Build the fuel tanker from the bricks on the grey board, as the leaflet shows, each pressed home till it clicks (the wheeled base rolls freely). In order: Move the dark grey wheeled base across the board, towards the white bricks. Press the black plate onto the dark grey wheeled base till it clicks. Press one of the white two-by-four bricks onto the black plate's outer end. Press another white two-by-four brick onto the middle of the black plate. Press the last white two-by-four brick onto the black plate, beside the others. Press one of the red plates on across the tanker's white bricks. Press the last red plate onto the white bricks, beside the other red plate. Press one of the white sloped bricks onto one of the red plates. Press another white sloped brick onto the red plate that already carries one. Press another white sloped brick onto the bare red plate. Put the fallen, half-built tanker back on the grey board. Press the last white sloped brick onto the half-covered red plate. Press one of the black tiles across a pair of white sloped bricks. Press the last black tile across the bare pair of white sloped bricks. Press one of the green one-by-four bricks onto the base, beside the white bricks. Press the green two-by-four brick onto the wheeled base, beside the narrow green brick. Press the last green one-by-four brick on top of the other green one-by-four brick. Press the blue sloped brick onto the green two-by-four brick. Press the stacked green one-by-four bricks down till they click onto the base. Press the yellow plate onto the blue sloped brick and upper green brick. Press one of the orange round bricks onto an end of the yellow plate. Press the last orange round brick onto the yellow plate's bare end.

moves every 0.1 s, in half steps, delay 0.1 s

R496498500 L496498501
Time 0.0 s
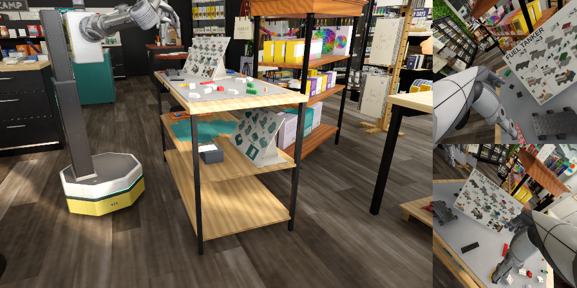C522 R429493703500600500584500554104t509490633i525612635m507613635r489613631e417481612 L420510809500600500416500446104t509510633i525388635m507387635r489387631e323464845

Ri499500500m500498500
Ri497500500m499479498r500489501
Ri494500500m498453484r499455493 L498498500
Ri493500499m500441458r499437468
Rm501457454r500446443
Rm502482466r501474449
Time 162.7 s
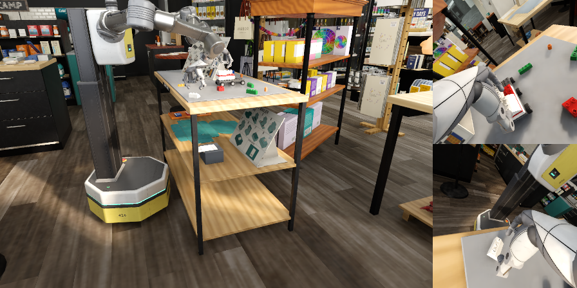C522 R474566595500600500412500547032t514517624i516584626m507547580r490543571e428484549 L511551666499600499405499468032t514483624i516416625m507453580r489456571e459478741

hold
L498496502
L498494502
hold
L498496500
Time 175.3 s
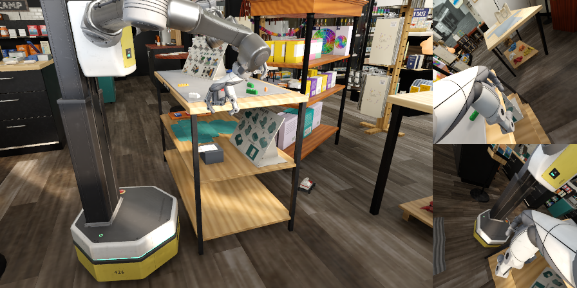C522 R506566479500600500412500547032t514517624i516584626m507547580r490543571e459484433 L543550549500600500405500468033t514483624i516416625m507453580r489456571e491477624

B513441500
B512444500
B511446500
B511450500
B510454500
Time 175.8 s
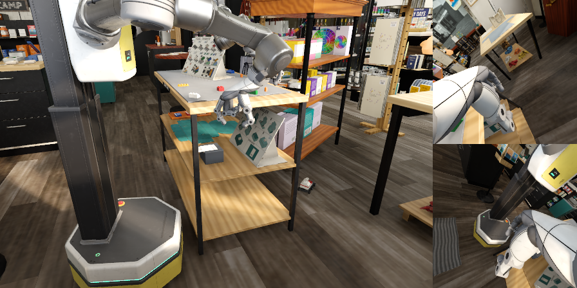C522 R514566451500600500412500547032t514517624i516584626m507547580r490543571e468484402 L551550521500600500405500468033t514483624i516416625m507453580r489456571e499477594

B509458500
B508462500
B507468500
B506473500
B505477500
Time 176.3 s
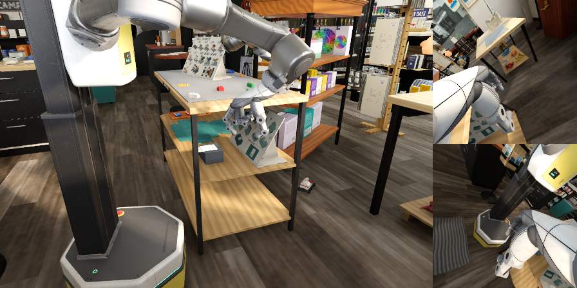C522 R520566426500600500412500547032t514517624i516584626m507547580r490543571e474484380 L557550496500600500405500468033t514483624i516416625m507453580r489456571e505477572

B504482500
B503488500
B501494500
hold
hold
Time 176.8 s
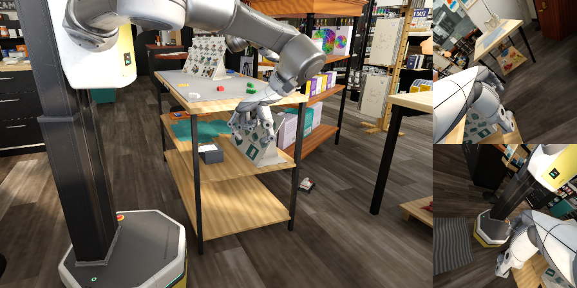C522 R523566418500600500412500547032t514517624i516584626m507547580r490543571e476484372 L560550488500600500405500468033t514483624i516416625m507453580r489456571e507477564

hold
hold
hold
L495498514500498500500
L490496530500496500500
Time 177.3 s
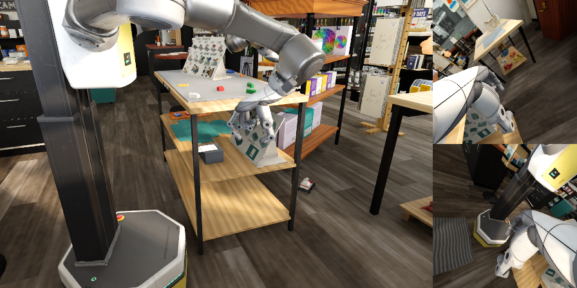C522 R523566418500600500412500547032t514517624i516584626m507547580r490543571e476484372 L559550488500600500405500468033t514483624i516416625m507453580r489456571e507477564

L486496545500492500500
L483496557500492500500
L480496571500490500500e495492556
L476496583500490500500e490486570
L473494599500490500500e486488581
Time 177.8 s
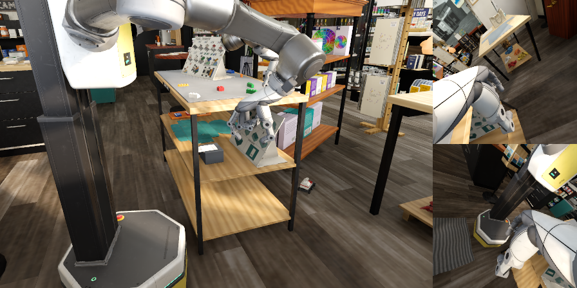C522 R523566418500600500412500547032t514517624i516584626m507547580r490543571e476484372 L556549501500600500408500462033t514483624i516416625m507453580r489456571e507476575

L470494611500490500500e479492593
L468496616500490502500e473494595
L468496618502492502500e465490598
L467494620502492502500e459490596
L465494620500490502500e451490597
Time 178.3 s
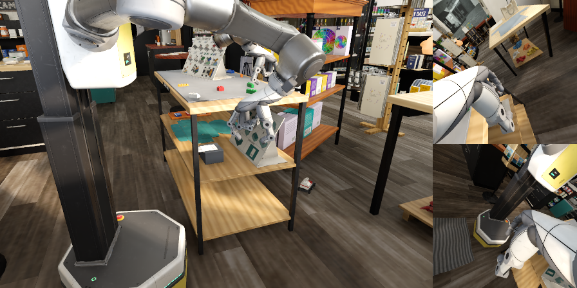C522 R523566418500600500412500547032t514517624i516584626m507547580r490543571e476485372 L549548529501600500411501454033t514483624i516416625m507453580r489456571e500472600

L465496620500490500500e445492593
L467498620502490500500e439492591
L468494618502490502500
L468494618502490502500
L468496618500490502500
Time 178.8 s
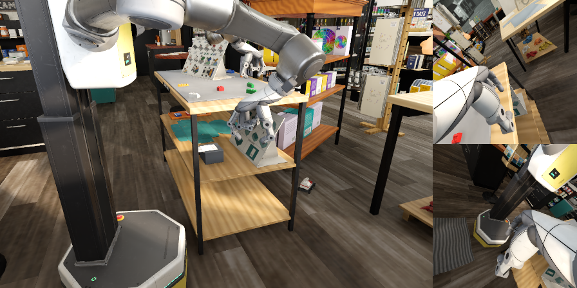C522 R522566418500600500412500547032t514517624i516584626m507547580r490543571e476485372 L541547558501600500415501447033t514483624i516416625m507453580r489456571e484470626

L468496618500490500500e416490572
L465496620500490500500
L466494616500490500500
L468496616502490500500
L468496616502492500500
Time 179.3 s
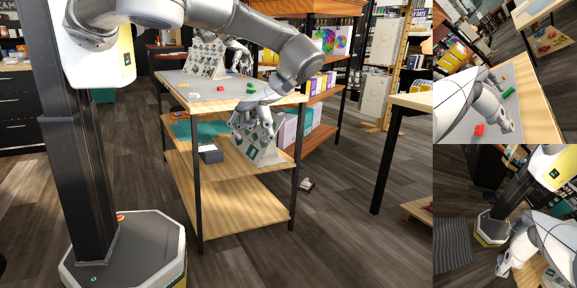C522 R522566419500600500412500547032t514517624i516584626m507547580r490543571e476485372 L532546593500600499421500439033t514483624i516416625m507453580r489456571e459468646

L466496616500490500500e408488537
L462494616500490500500
L454492612502490500500
L442494607502490500500
L431494600500490500500
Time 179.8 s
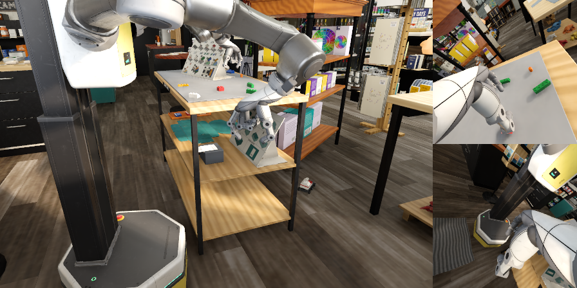C522 R522566419500600500412500547032t514517624i516584626m507547580r490543571e476484372 L522545624500600500426500433033t514483624i516416625m507453580r489456571e433466656

L421494592500490500500
L412494579500490500500
L408496567500490500500
L413496557500490500500
L421496548502490500500e419496486
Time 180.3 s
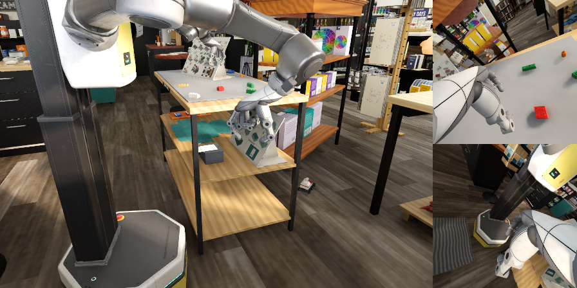C522 R522566419500600500412500547032t514517624i516584626m507547580r490543571e476485372 L501544647500600500433500426033t514483624i516416625m507453580r489456571e403463657

L434496539502492500500e433502486
L446496531500492502500
L459498526500492502500
L469498518500494500500
L484498507500496500500
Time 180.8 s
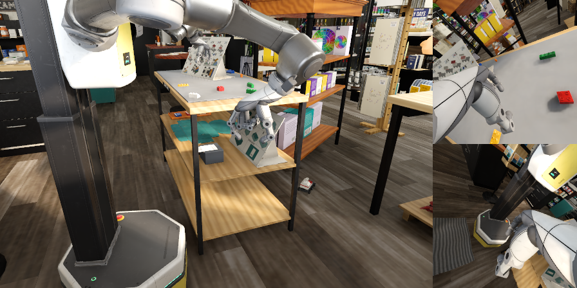C522 R522566419500600500412500547032t514517624i516584626m507547580r490543571e476485372 L484544658500600500439500421033t514483624i516416625m507453580r489456571e385462653

hold
L498498498
hold
L498498500
hold
L498498498
hold
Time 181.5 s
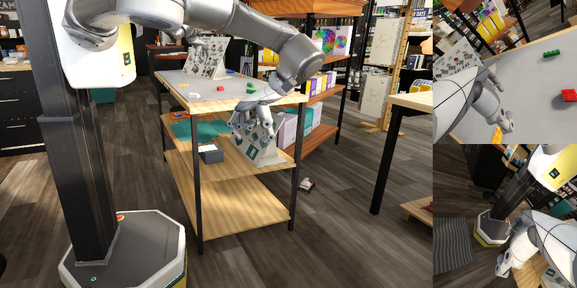C522 R522566419500600500412500547032t514517624i516584626m507547580r490543571e476485372 L482544659500600500440500420033t514483624i516416625m507453580r489456571e383462653

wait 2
R498498500t500499501i500501501m499500501
Rt499495505i501508506m499501512r500499506
Rt497485510i503518510m498512535r499502528
Rt496479508i504520508m499542550r497530554
Rt496479504i506519503m500557542r497559553
Ri506510500m501547520r498567530
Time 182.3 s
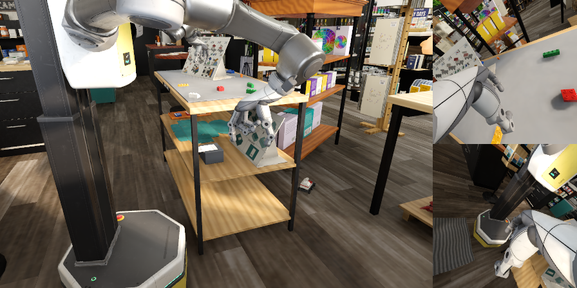C522 R522566419500600500412500547061t511503634i519602635m505559615r489545601e476485372 L482544659500600500440500420033t514483624i516416625m507453580r489456571e383462653

Rm501525503r502539507
Rt500498499m501513499r502517498
Rr502506499
Rt500499500
R504500502500500498500m500502500r500503500
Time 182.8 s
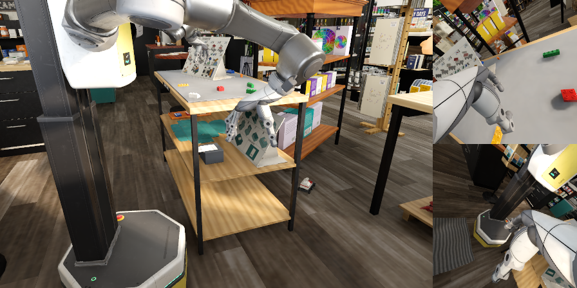C522 R522566419500600500412500547104t509491633i525611635m506611635r488610631e476485372 L482544659500600500440500420033t514483624i516416625m507453580r489456571e383462653

R512500509500500496500e506512504
R521500517498502492500e512522507
R531500524499504490500e512526509
R541500528499506486500e515534511 Le502502502
R548500535501508484500e513544511
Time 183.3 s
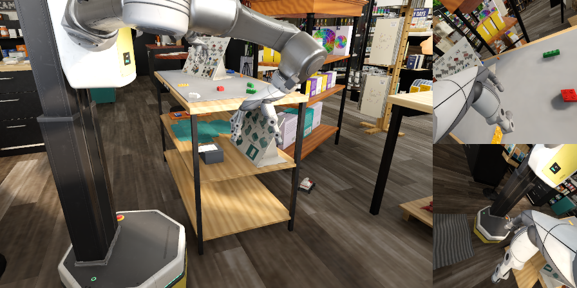C522 R527566422505600499412505548104t509490633i525610635m507613635r488613631e478488373 L482544659500600500440500420033t514483624i516416625m507453580r489456571e383461653

R556496537503510480500e513552513
R560496539505514478500e509562513 L498500498
R564494537505520476500e509570517
R566490534507528476500e505578518
R567488524511534477500e499584518
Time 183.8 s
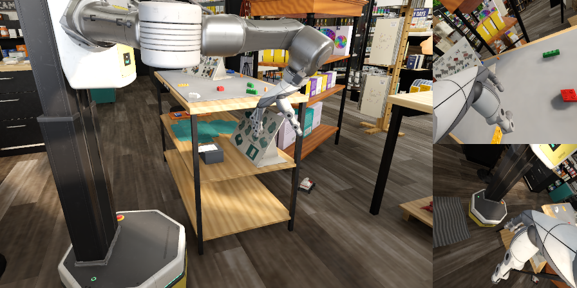C522 R544565432522598500421518558104t509490633i525610635m506613635r488613631e481503377 L482544659500600500440500420033t514483624i516416625m507453580r489456571e383462653

R564488507515540479500e491590518
R561488489517548481500e483594519
R556494467519556483500e473596519
R547504440521562487500e465598518
R535514416523566491500e457600520
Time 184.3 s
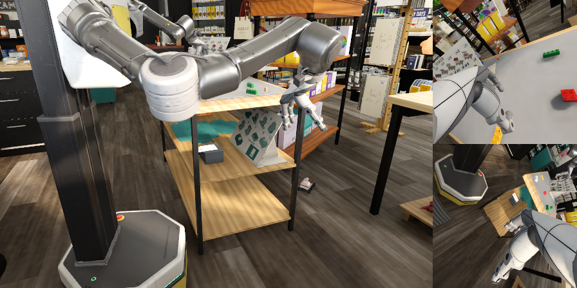C522 R562563432538593500454519587104t509490633i525610635m506613635r488613631e478526382 L482544659500600500440500420033t514483624i516416625m507453580r489456571e383462653

R518528393522572495500e447598521
R499544370522576501500e439594523
R476558354522578507500e435590525
R452574343521578511500e429584524
R430584340519578513500e425576524
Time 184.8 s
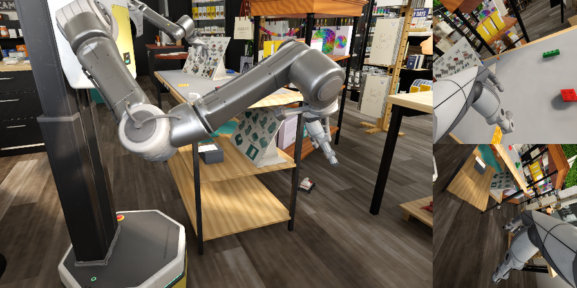C522 R565572402536593495519498598104t509490633i525610635m506613635r488613631e464551387 L482544659500600500440500420033t514483624i516416625m507453580r489456571e383462653

R408592345517576515500e422568526
R390596354517572519500e424560526
R379594367515566519500e429550524
R374590385511560519500e433544522
R375580403509554519500e439536523
